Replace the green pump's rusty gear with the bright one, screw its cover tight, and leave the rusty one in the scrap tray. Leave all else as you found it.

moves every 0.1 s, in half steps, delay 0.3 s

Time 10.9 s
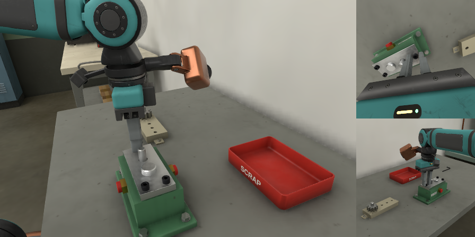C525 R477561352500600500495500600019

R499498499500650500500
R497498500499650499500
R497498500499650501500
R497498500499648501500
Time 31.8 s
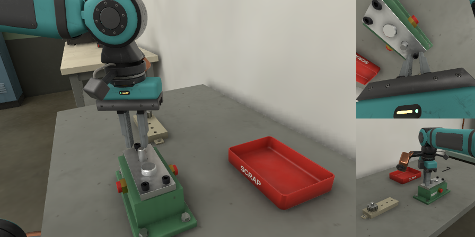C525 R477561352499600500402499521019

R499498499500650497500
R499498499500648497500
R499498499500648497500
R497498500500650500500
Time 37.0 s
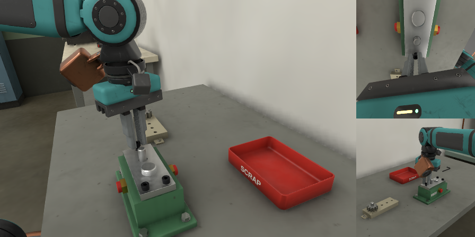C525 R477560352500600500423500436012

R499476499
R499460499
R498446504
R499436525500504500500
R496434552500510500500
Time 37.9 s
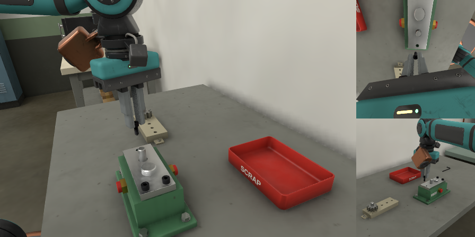C525 R477549357500600500422500438012

R491512643503518500500
R492514644503518500500
R491516645503518500500
R491520643503518500500
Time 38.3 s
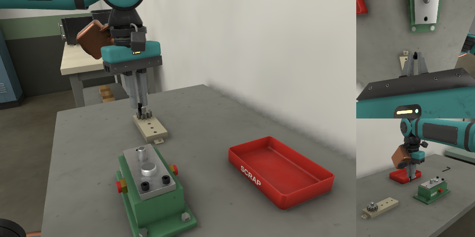C525 R476548377500600499416499446012

R490540627503518500500
R493564606503518500500
R495580569503514500500
R496578538501510499500
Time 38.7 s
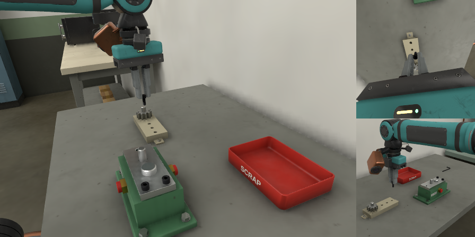C525 R475551399500600499411500454012

R498556515
R498530504
hold
hold
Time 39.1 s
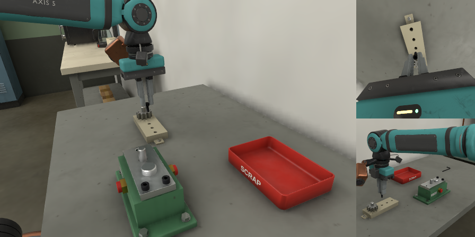C525 R475562410500600500408500461012

R499500499
hold
R499502499
R497514500
R497530500
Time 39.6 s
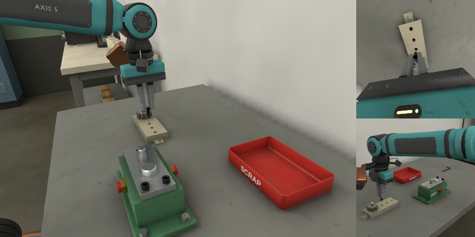C525 R475565410500600500408500462012

R497536500
R497536500
R497532500
R496528498
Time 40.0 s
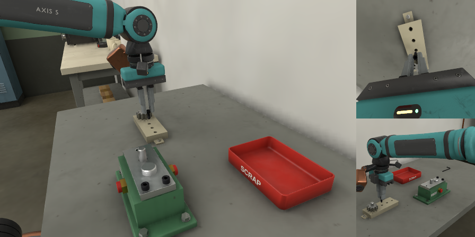C525 R475568410500600500408500462012

R499520499
R499510499
hold
hold
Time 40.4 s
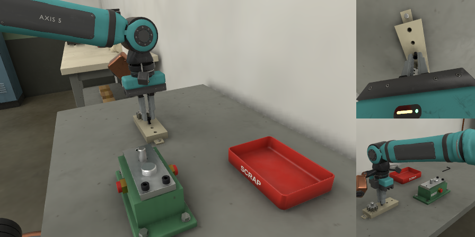C525 R474573410500600500408500462012

R499500499500500500510
R499500499500500500508
hold
hold
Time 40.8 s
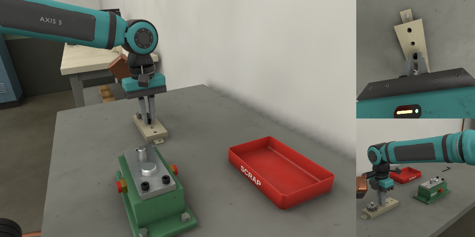C525 R475574410500600500408500462012

R497492500500502500500
R497472500500514500500
R497446500500532500500
R499420499500568500500
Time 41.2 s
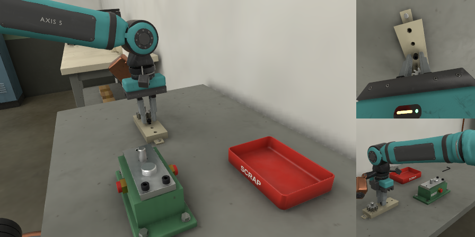C525 R475574410500600500408500462020

R499406496500602500503
R501406480500628500500
R504416462500640500500
R506440435500646500500
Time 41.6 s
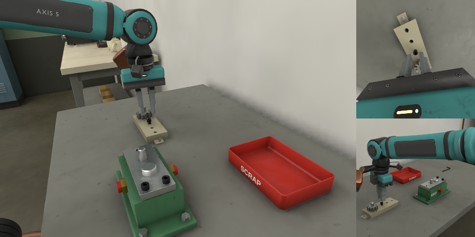C525 R475566410500600500402500482021

R508462415500648500500
R510482403500648500500
R510490394499648499500
R512494393499646499500
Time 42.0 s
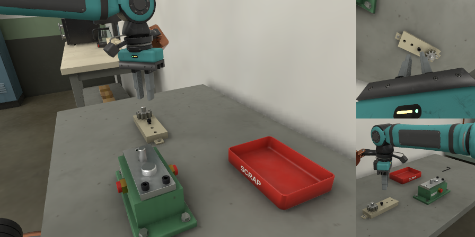C525 R475554404500600500415500553023

R512496393499646499500
R512496393497646500500
R510496392497648500500
R510496392497648500500
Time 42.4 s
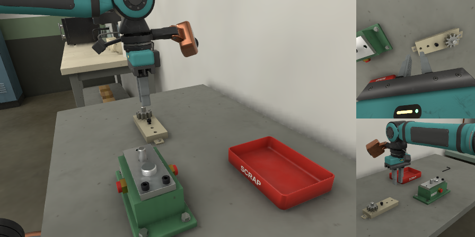C525 R477553388499600501479499598023

R509496393497648500500
R509496393497646500500
R512496393497646500500
R512496393497646500500
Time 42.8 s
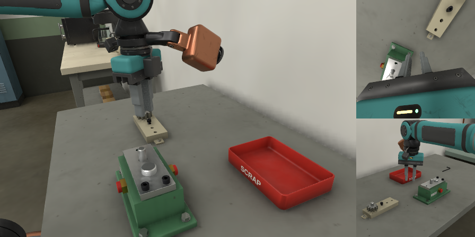C525 R479552372500600501555499583023

R512496393497648500500
R510496392497648500500
R510496392499648501500
R510496392499646501500
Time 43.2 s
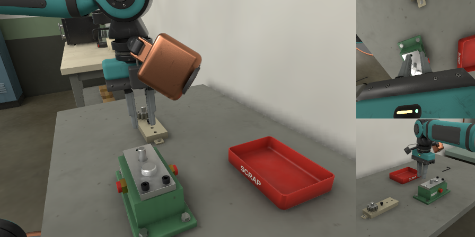C525 R481552355500600501598500520023

R512498393499646501500
R511506396499646501500
R510518403499644501500
R507536427499632501500
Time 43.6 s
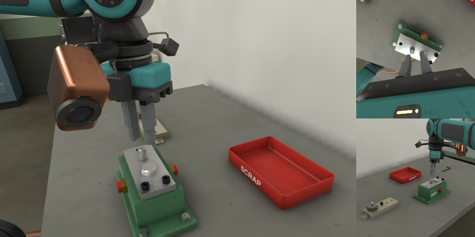C525 R483551339500600501583500444023

R503548455499612501500
R500550479499578501500
R498542491
R497526497
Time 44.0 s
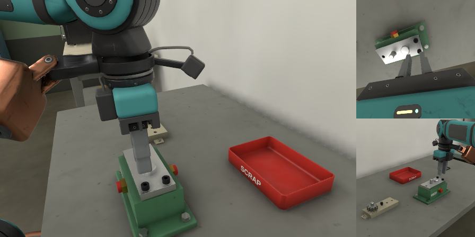C525 R484555325500600500522500402023

R497512500500506500500
R497504500
hold
hold
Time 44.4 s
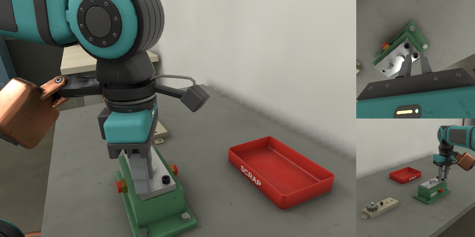C525 R484561323500600500496500400023

hold
R497498500500500500477
hold
hold
hold
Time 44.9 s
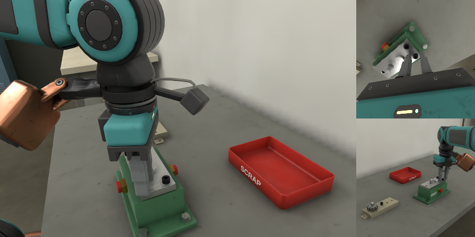C525 R484562323500600500496500400023

R497498500500476500500
R497498500500430500500
R499498501500388500500
R499498501500362500500
R499496501499352499500
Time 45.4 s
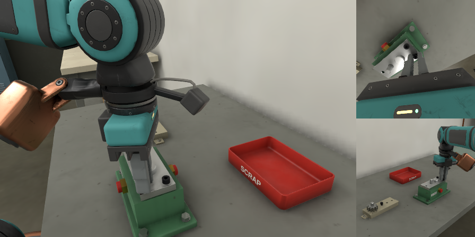C525 R484562323500600500498500400012

R497496500499346499500
R497496500500344497500
R497496500500344497500
R497496500501346499500
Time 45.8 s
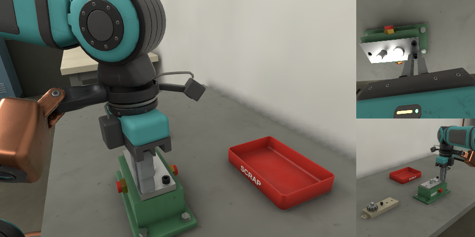C525 R484562323499600500558501419011

R497496500501346499500
R497496500501346499500
R497496500501344499500
R497496500500344497500
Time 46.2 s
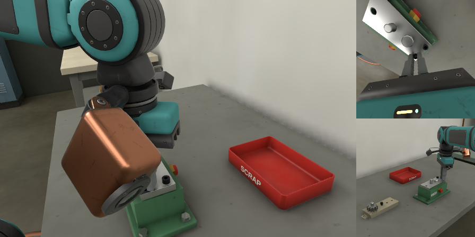C525 R484562323499600500599501489011

R499496501501344499500
R499496501501344499500
R499496501501344499500
R499496501501346499500
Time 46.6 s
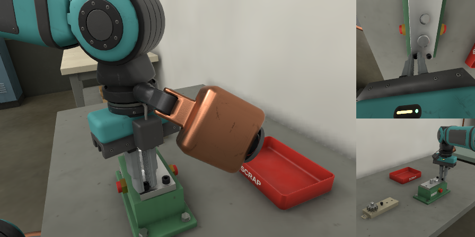C525 R484562323499600500575501566011

R499496501501346499500
R499496501500346500500
R499496501500344500500
R499496501501344501500
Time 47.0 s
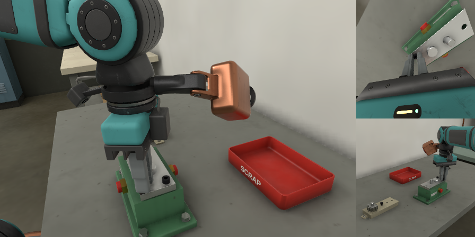C525 R484562323500600499501501600011

R499496501501344501500
R499496501501344501500
R499496501501346501500
R499496501501346501500
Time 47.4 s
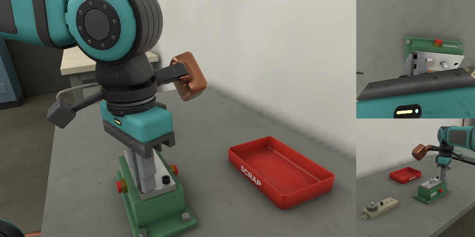C525 R484562323500600499427501568011

R499496501501346501500
R499496501500344500500
R499496501500344500500
R499496501500370500500
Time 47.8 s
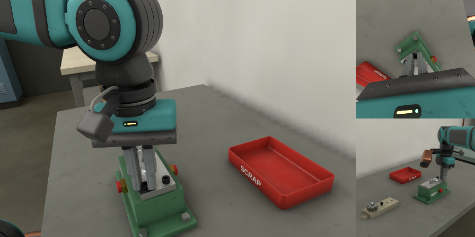C525 R484562323500600500400500491011

R497496500500414500500
hold
hold
hold
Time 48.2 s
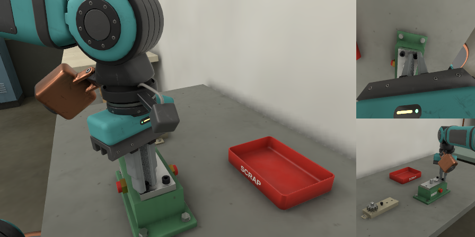C525 R484561323500600500438500421011

hold
hold
R499498501500500500510
R499498501500500500508
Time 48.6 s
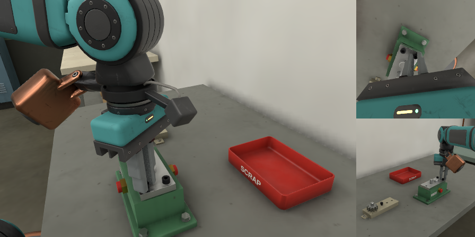C525 R484561323500600500454500411011

hold
R497498500
R497498500500524500500
R497498500500566500500
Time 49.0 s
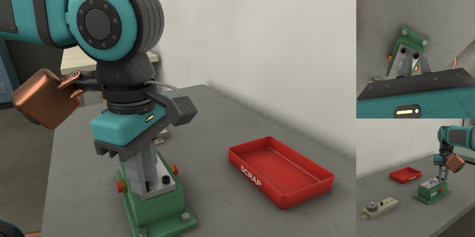C525 R485561323500600500454500411019

R497498500500608500500
R497498500500634500500
R497496500500644500500
R497496500500648500500
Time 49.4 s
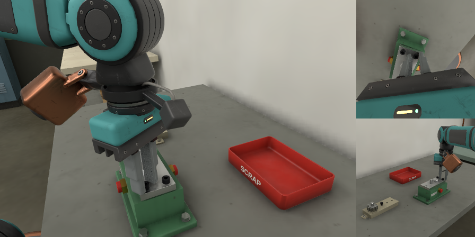C525 R484561323500600500439500421019

R499498501500648500500
R499498501500650500500
R499498501500650497500
R497498500500650497500
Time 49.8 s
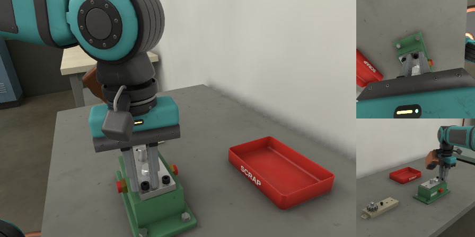C525 R484561323499600500401499485019

R497498500499650499500
R497498500500650500500
R497498500500650500500
R497496500499650499500
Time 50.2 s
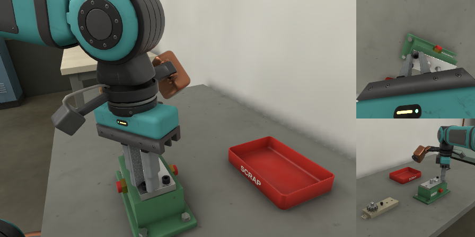C525 R485561323500600500421500561019

R497496500499648499500
R497496500499648499500
R499498501499648499500
R499498501499650499500
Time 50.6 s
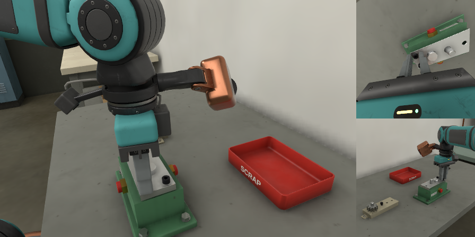C525 R484561323500600500489500599019

R499498501500650500500
R497498500500650500500
R497498500500650500500
R497498500499650501500
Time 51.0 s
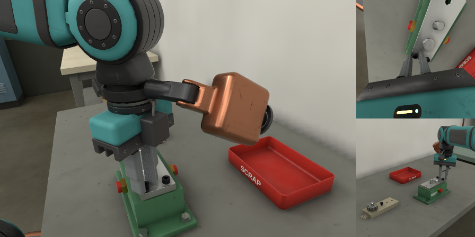C525 R485561323500600500564500577019

R496498501499650501500
R497498500499650501500
R497498500500650500500
R499498501500650500500
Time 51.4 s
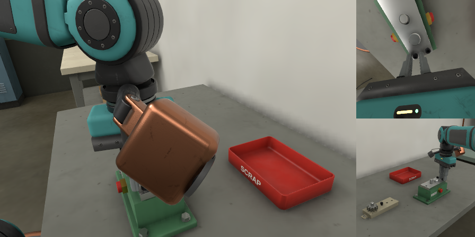C525 R484561323500600500600500507019

R499498501500624500500
R499498501501582501500
hold
hold
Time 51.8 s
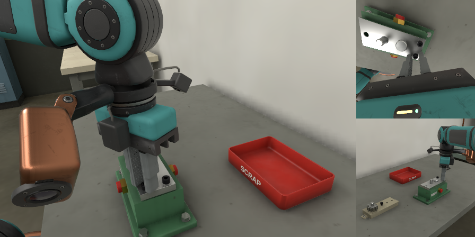C525 R484561323500600500574500433019

R497498500500504500481
hold
hold
hold
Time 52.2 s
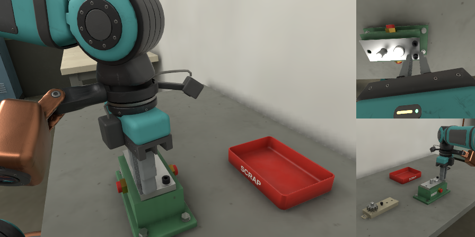C525 R485561323500600500554500416018

R497496500500476500500
R497496500500434500500
R497496500500392500500
R497496500500368500500
R497496500499356499500
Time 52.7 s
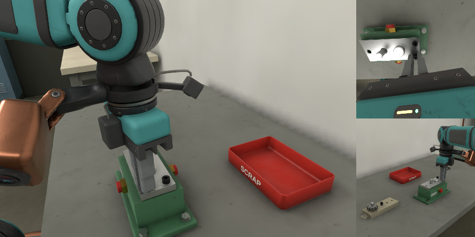C525 R485561323500600500556500417011

R497496500499352499500
R497496500499352499500
R497496500500352497500
R497496500500350497500
